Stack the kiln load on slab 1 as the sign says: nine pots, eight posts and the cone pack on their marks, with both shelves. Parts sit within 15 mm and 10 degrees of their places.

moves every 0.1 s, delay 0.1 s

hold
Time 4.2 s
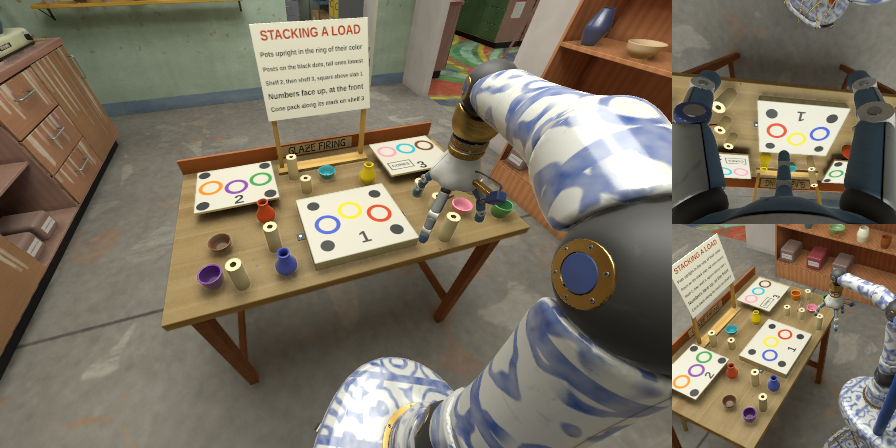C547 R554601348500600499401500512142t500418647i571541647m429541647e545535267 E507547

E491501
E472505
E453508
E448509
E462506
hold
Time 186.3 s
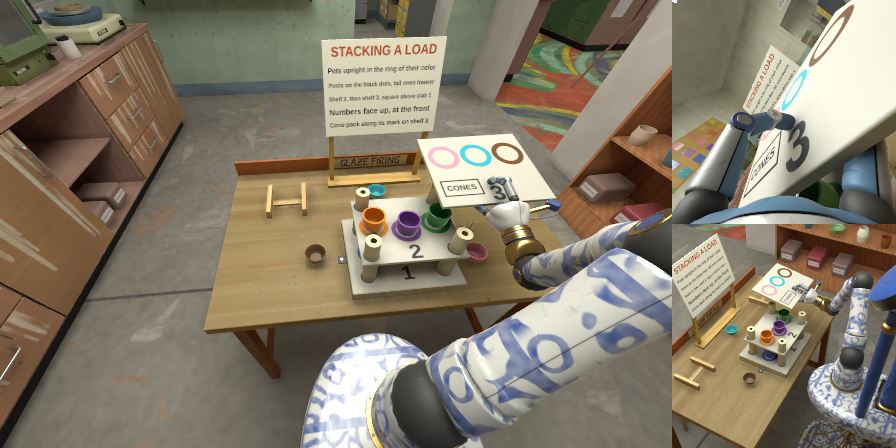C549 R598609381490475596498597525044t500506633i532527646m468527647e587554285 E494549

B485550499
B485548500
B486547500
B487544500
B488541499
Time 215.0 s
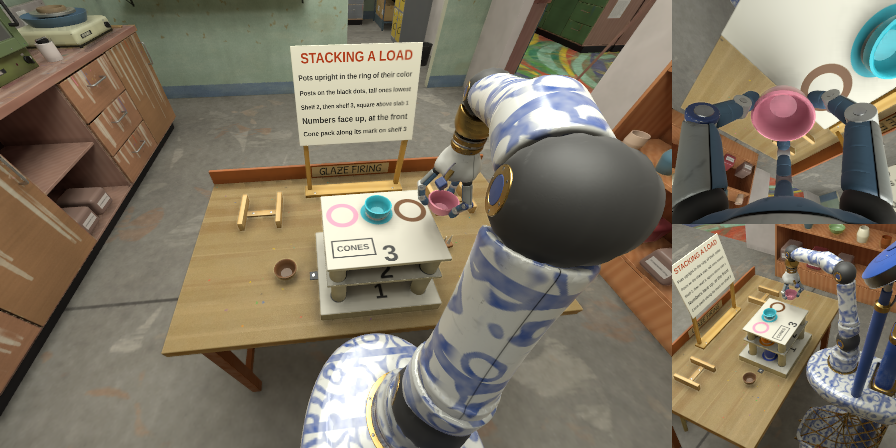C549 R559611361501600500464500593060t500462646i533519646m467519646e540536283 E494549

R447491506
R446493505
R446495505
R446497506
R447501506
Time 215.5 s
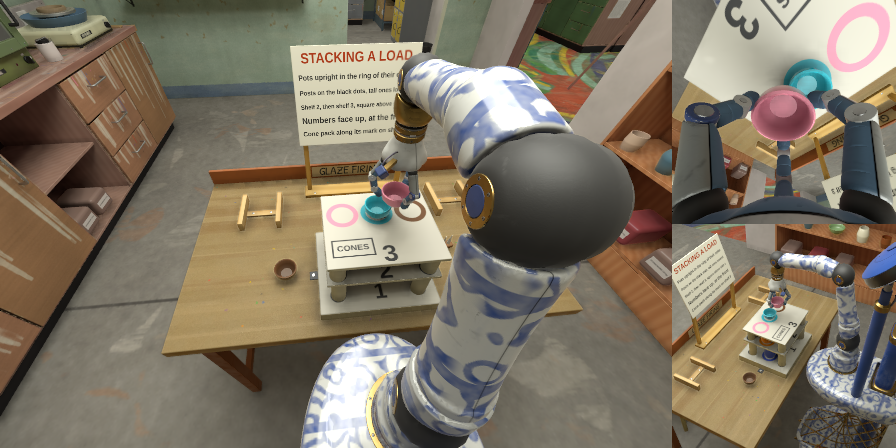C549 R531607364501600500464500593060t500462646i533519646m467519646e535536283 E494549

R447506506
R451514505
R456522504500500502500
R469527503
R483527502
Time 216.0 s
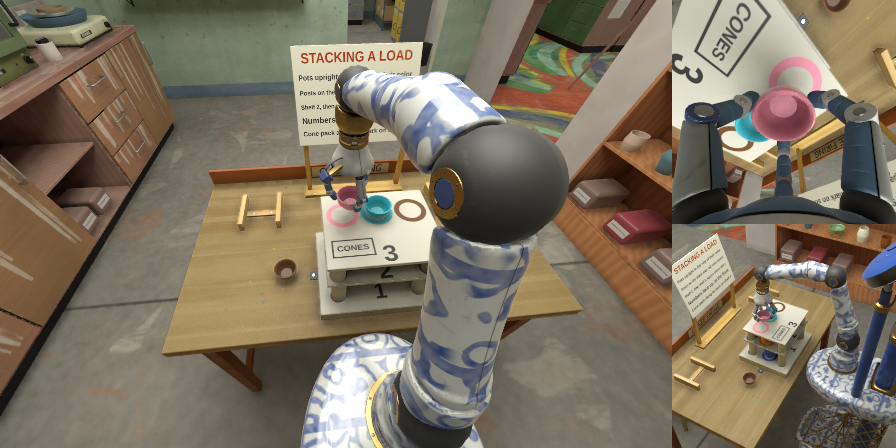C549 R505615367500600500464500593060t500462646i533519646m467519646e530538291 E494549

R494522501
R499516500
R500511500
R500507500
hold
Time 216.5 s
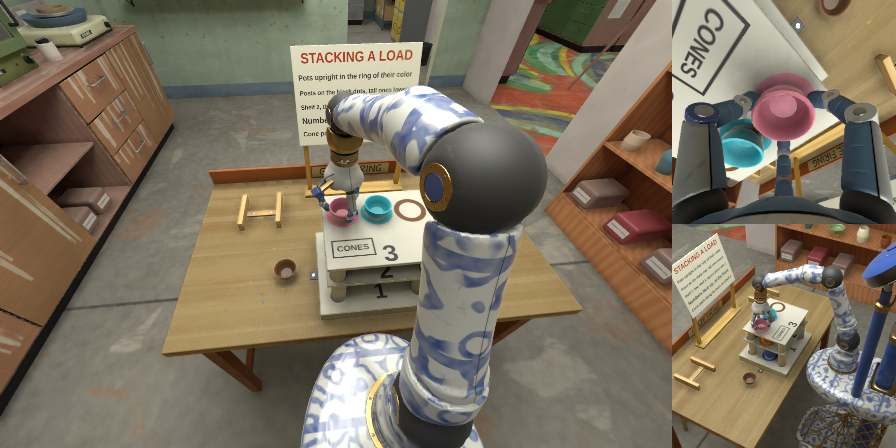C549 R503623367500600500464500593060t500462646i533519646m467519646e529539293 E494549

hold
Rt500509498i487495497m513494497
R500499500t500503499i496498499m505498499
Rt500499500i501500500m499500500
R500498500i501500500m499500500
Rt500498500i501501500m499501500
R501496500t500498500i502501500m498501500
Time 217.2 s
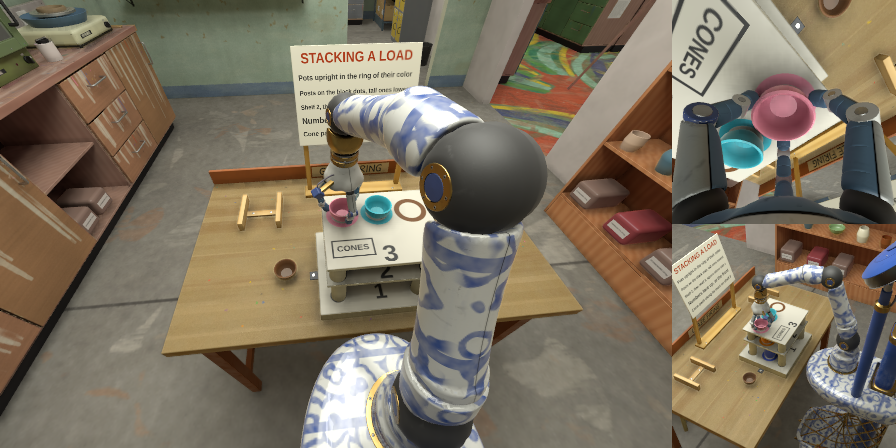C549 R503623367500600500464500593064t500460646i535520647m465520647e529539293 E494549

R500489499500499500500t500494500i505503500m495503500
R498482499500498500500t500489500i510506500m490506500
R489477497500494500500t500489500i510506500m490506500
R478476495500489500500
R466484491500485499500
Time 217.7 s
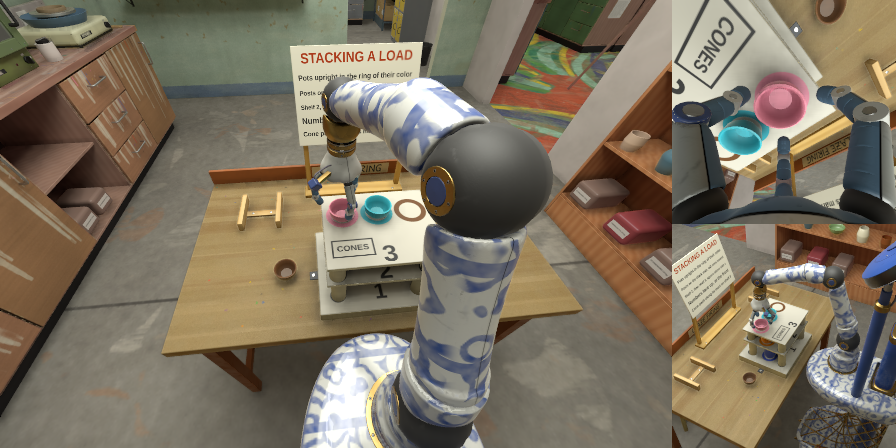C549 R498614366500600500456500590088t500448646i545525647m455525647e528538291 E494549

R459496489500483499500i501501500
R456507489500482500500
R456515489500481501500
R458524489500482501500
R461532490500482500500
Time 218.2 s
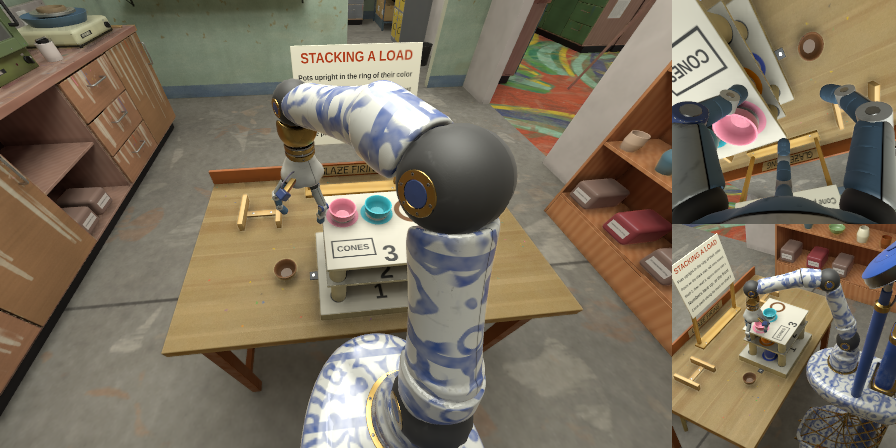C549 R478617361500600500432500573090t500447646i546526647m454526647e524540294 E494549

R467539492500484500500
R472544493500486501500
R478548494500488501500e491513521
R483551495500489500500
R488552498500491500500
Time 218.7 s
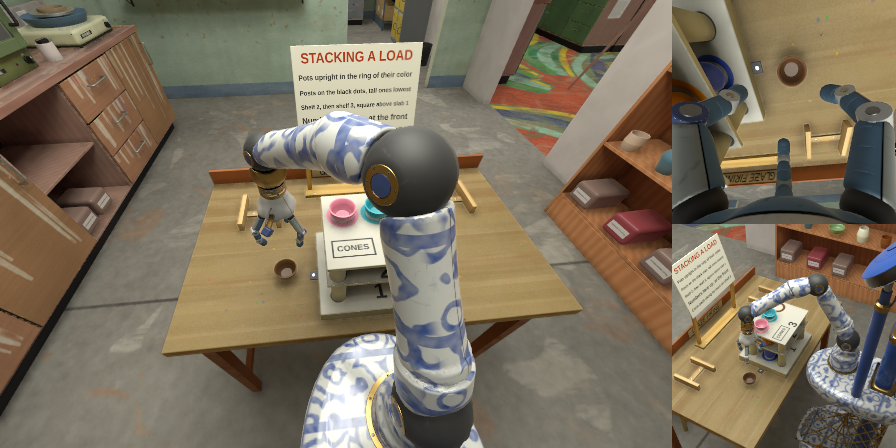C549 R463639357501600500415501552090t500447646i546526647m454526647e517545303 E494549

R492552498501492501500
R495549498501493501500
R497544499500494501500
R498534500500496500500
R500524500500498500500
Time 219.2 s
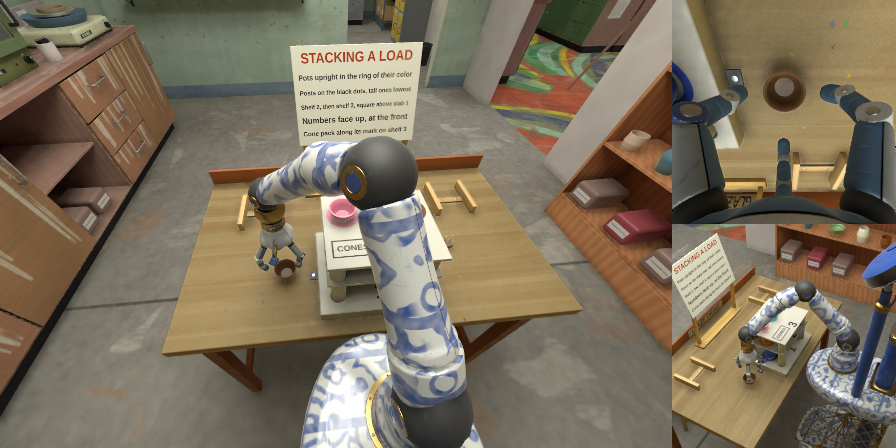C549 R459665356500600499409500541090t500447646i546526647m454526647e512554314 E494549

R501514499
R500508500501499501500
hold
R500500500500500500500
hold
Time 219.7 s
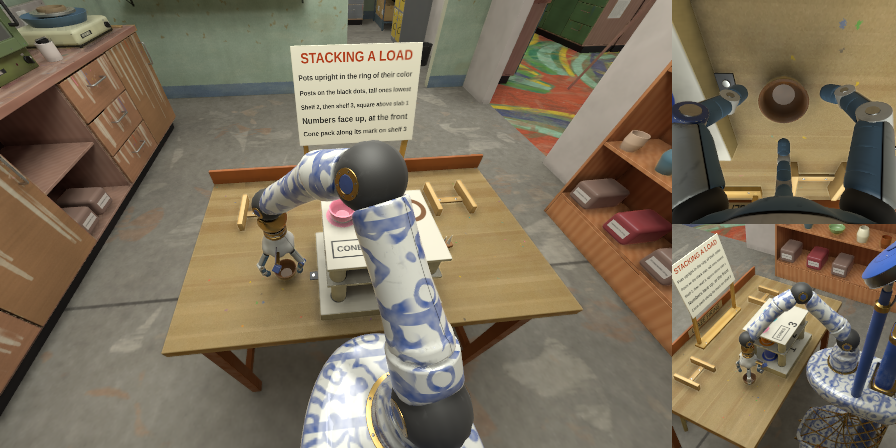C549 R459671356500600500408500539090t500447646i546526647m454526647e510557317 E494549

hold
R501508501
R501516501
R501520501
R500518500
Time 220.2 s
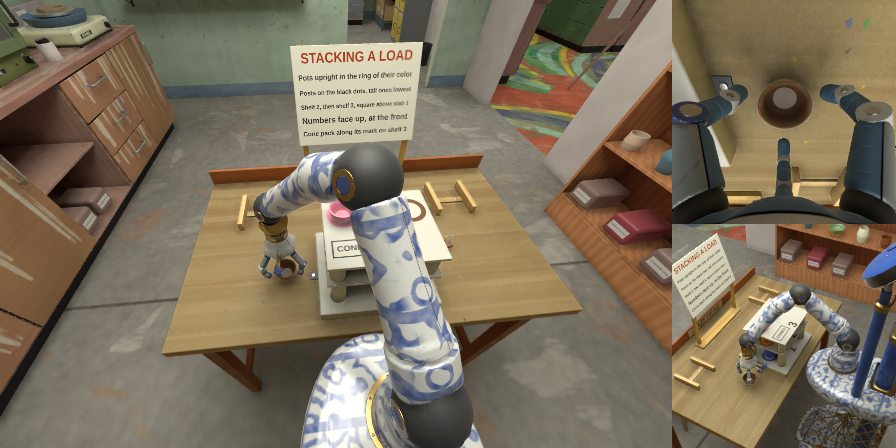C549 R460676356500600500408500539090t500447646i546526647m454526647e509560319 E494549

R500513500
R500508500
R500503500
hold
hold
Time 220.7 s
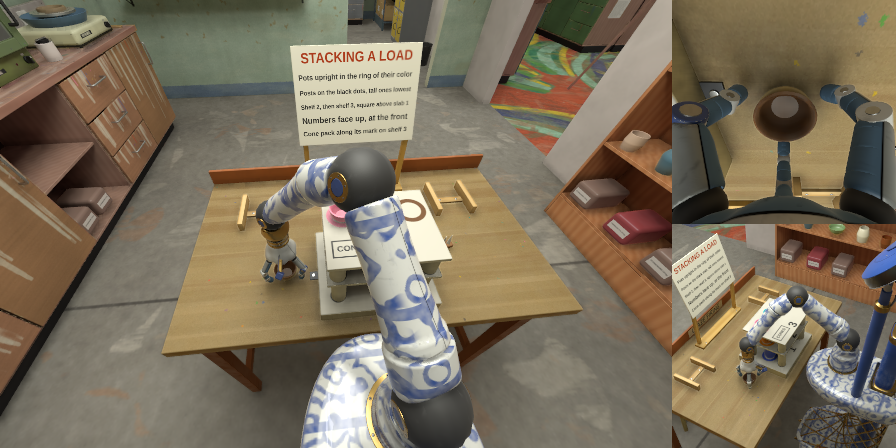C549 R459680356500600500408500539090t500447646i546526647m454526647e507562320 E494549

Rt500506500i495497500m505498500
Rt500512500i490495500m510495500
Rt500512500i489494500m511494500
Rt500512500i490494500m510494500
Rm507496500
Rt500504499i495497499m505497499
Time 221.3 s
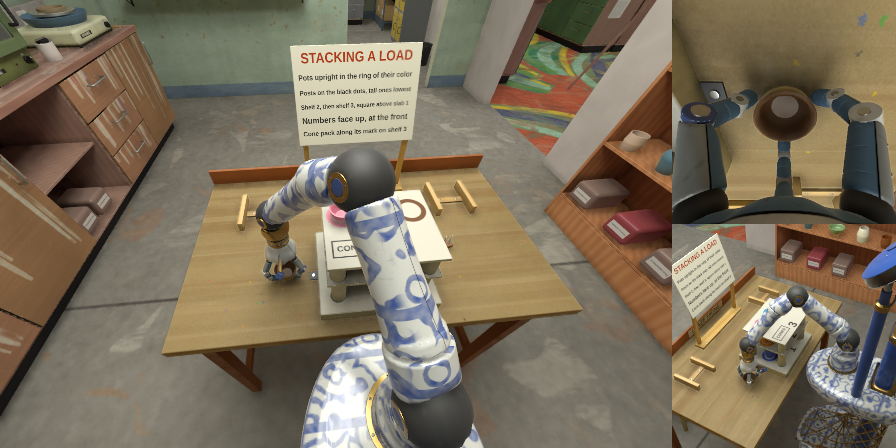C549 R459680356500600500408500539064t500461647i535520647m465520647e507562320 E494549

Rt500507498i490494497m510494497
Rt500511497i484491495m516491495
R500495500m515492496
R500486500m514492496
R501473500
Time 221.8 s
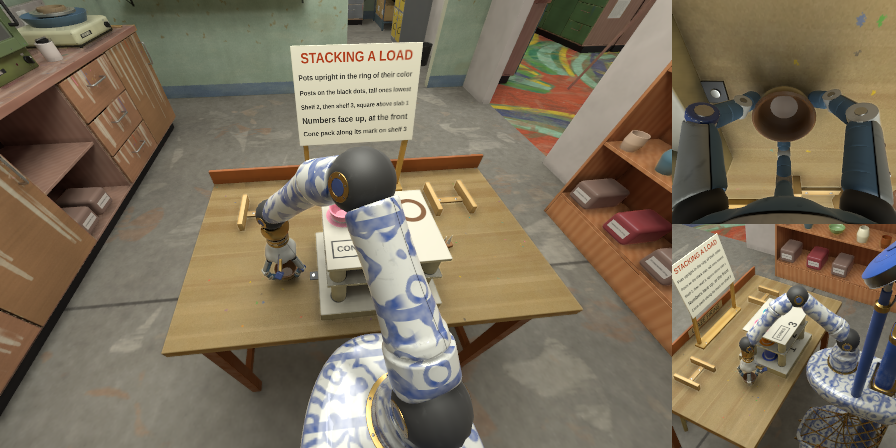C549 R460679356500600500408500539061t500462646i534519646m467519646e508562320 E494549

R501461499500499500500
R503452500t500511497i486492496
R505448501500499500500
R507446501
R509446501499499500500
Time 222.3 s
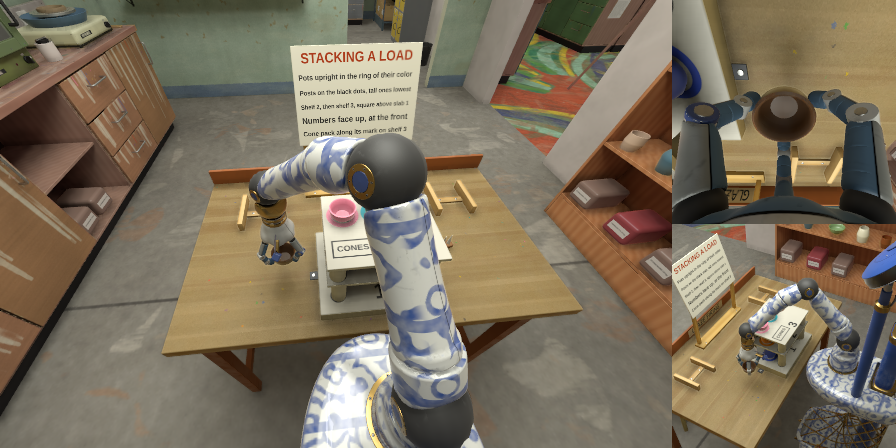C549 R461656356500600501407499538061t500462646i534519646m467519646e513552312 E494549

R512447502499498500500
R515447503
R520449503500499499500
R524451504500498499500
R529454505
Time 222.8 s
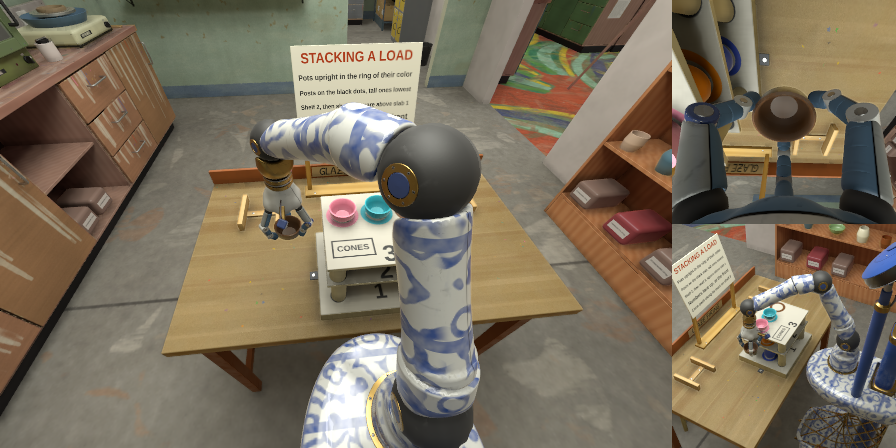C549 R469628358500600501406500535061t500462646i534519646m467519646e521543301 E494549

R534458506500498500500
R539463507500497500500
R543468508500497499500
R548475509499498499500
R551482509499498499500
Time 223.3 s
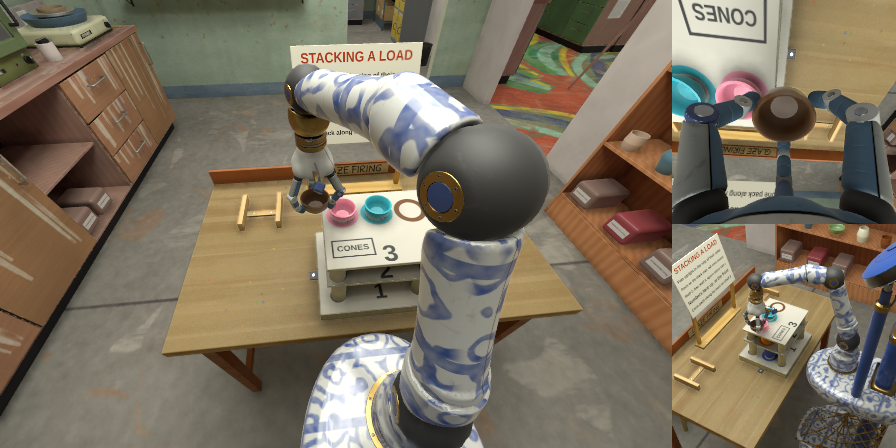C549 R491607362500600500405499531061t500462646i534519646m467519646e529538289 E494549

R553488509500497499500
R554494509500497499500
R554499510500497499500
R554503510500497499500
R553506510500497500500
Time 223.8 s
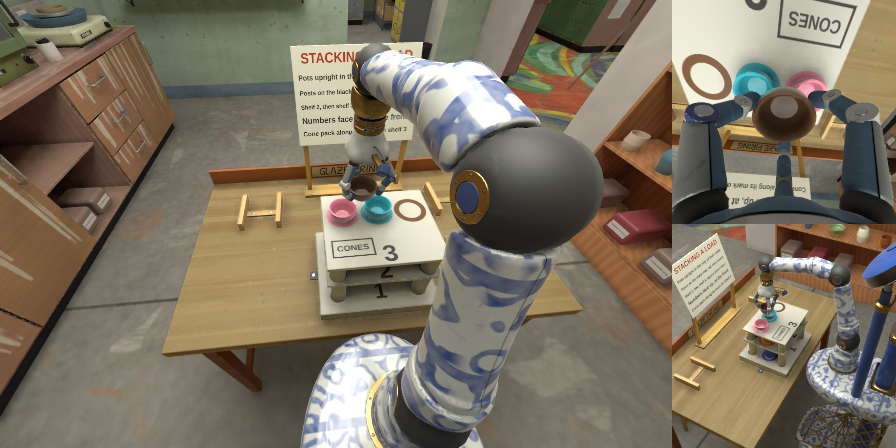C549 R517604366500600500403500526061t500462646i534519646m467519646e534537286 E494549

R553510509500497500500
R552515509500498499500
R548521508500498499500
R539525507501498499500
R527527505
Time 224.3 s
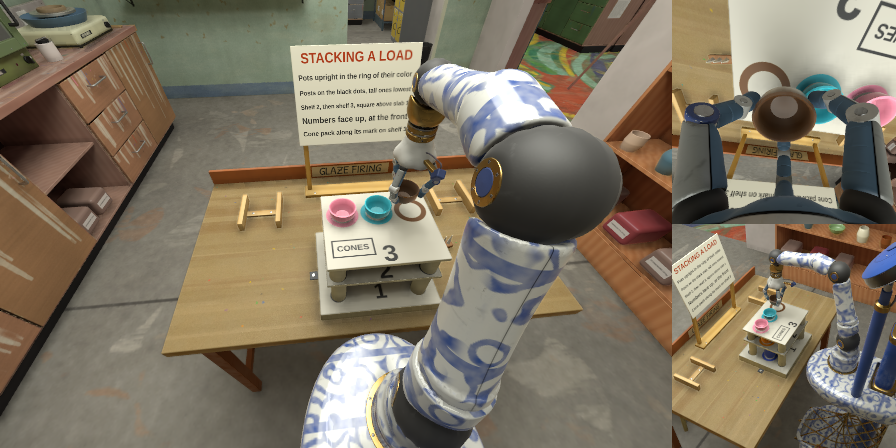C549 R543612371499600500402499521061t500462646i534519646m467519646e540538290 E494549

R514524503500499499500e509504506
R505520501
R502514500
R500509500
hold
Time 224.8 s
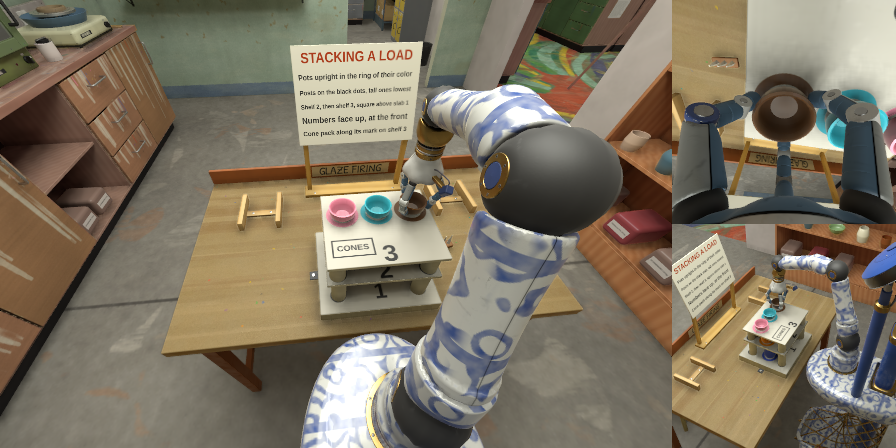C549 R549623372500600500402500520061t500462646i534519646m467519646e544540293 E494549

R500501500
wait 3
Rt500505499i493495499m507496499
R500499500t500499500i499500500m501500500
R500498500i501500500m499500500
Rt500499500i501501500m499501500
R500498500t500498500i502501500m498501500
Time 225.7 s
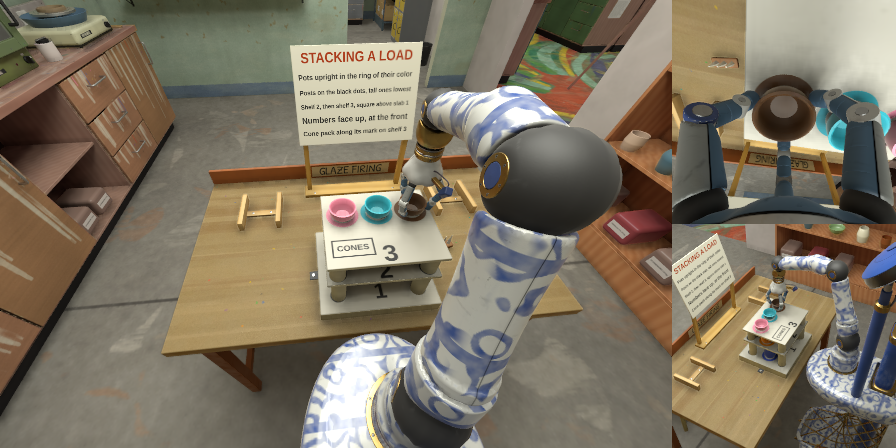C549 R549623372500600500402500520064t500460646i535520646m465520646e544540293 E494549

R500496500t500497500i502501500m498501500
R500489500t500491500i507504500m493504500
R503481500500498500500t500489500i509506500m491505500
R514476503500495500500i508505500m492505500
R527476507500493500500
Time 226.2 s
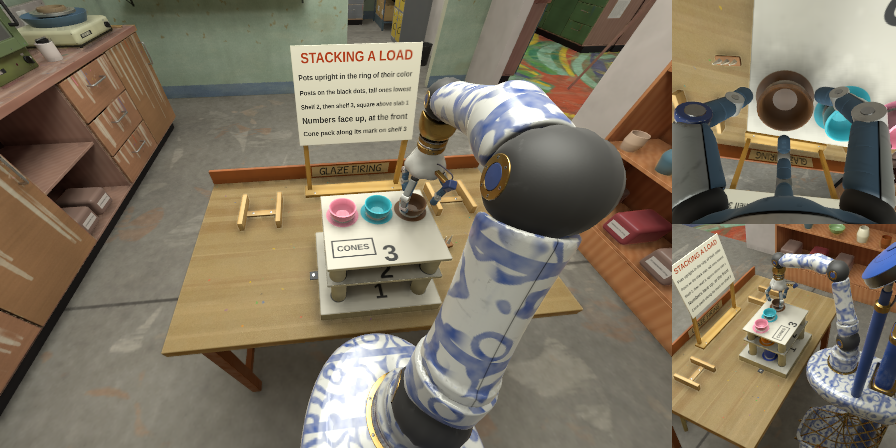C549 R550617372500600500402500518081t500451646i542524647m458524646e544539292 E494549

R540487511500490500500
R549500514500488500500
R552512514500487500500
R550521514500488499500
R545530512500489499500
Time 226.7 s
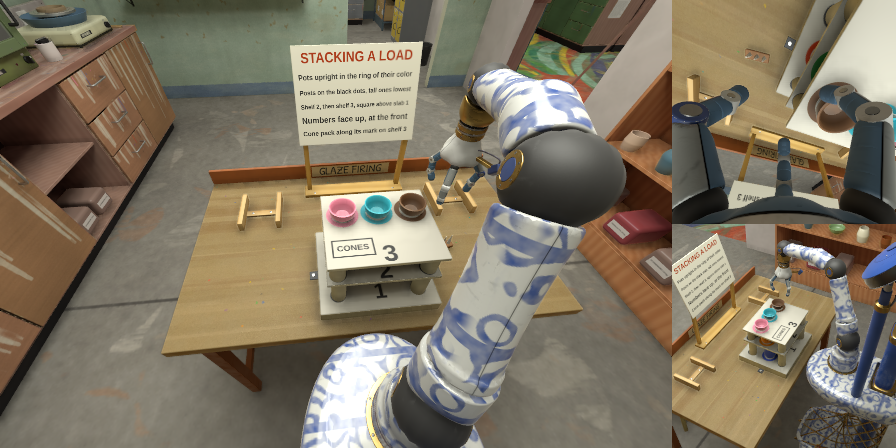C549 R575617379499600500400499496088t500448646i545526646m455526646e555546301 E494549

R540537511501490499500
R532544509501491500500
R526549507501492499500
R519552506500493499500
R514553504500494499500
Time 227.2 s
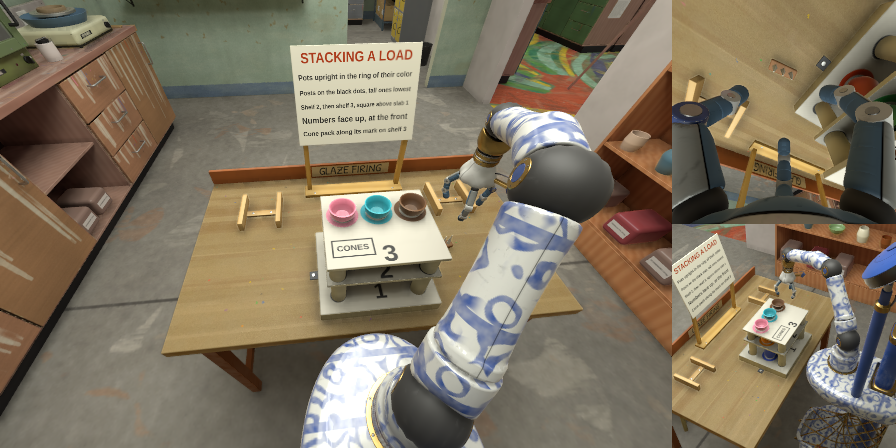C549 R591640383500600499402499480088t500448646i545526646m455526646e566556310 E494549

R509553503501495499500
R504548501501496500500
R502538500501497500500
R501527500
R500516500
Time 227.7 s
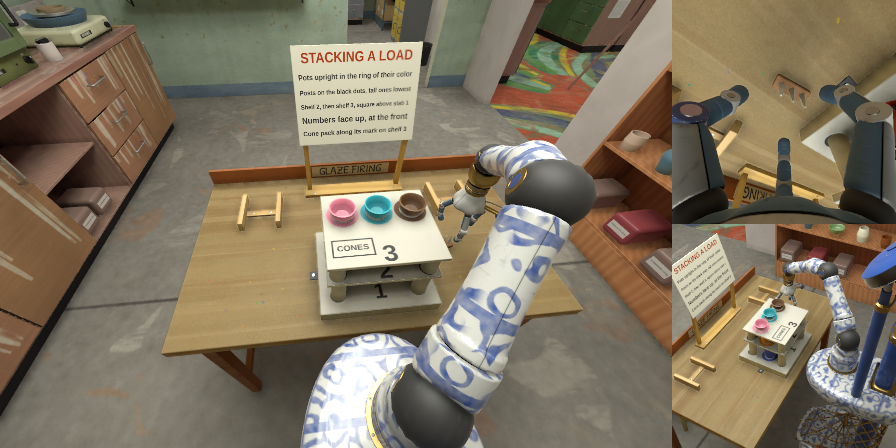C549 R594662384500600500404500473088t500448646i545526646m455526646e570563314 E494549

R499508500
hold
R500500500
R500500500500499500500
hold
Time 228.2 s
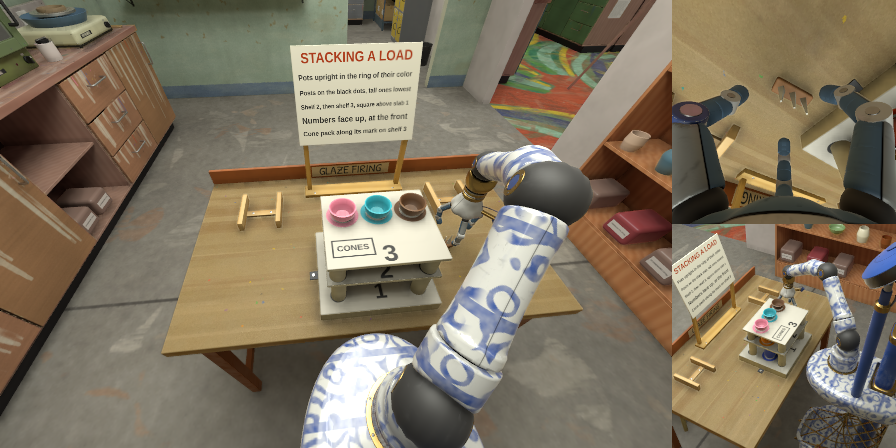C549 R594665384500600500404500473088t500448646i545526646m455526646e571564315 E494549

hold
R501506500500499500500t500503500i497498500m503498500
R501513500500498500500t500509500i493496500m507496500
R501521501500498500500t500512500i489494500m511494500
R501525500t500512500i490494500m510494500
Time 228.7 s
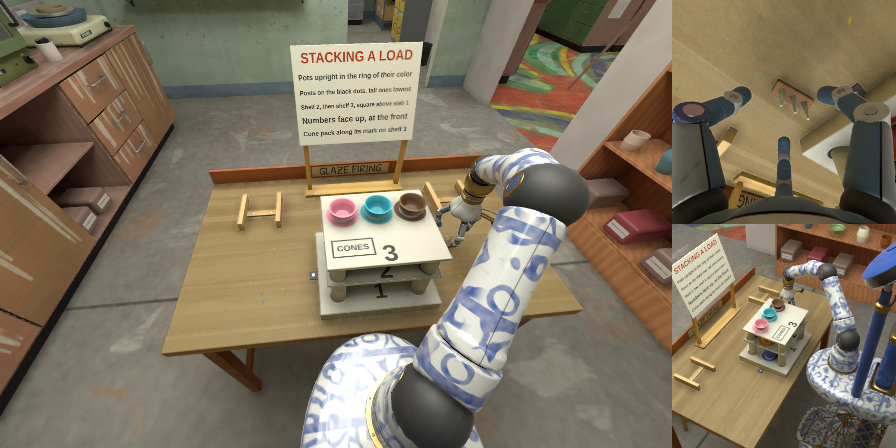C549 R594669384500600500404500471079t500453646i542524646m459524646e572566316 E494549

R501527500500499500500t500503500i496497500m504497500
R500525500t500501500
R499520500t500501500i498499500m501499500
R500513500t500507499i492496498m508496498
R500508500t500501500i498499500m502499500
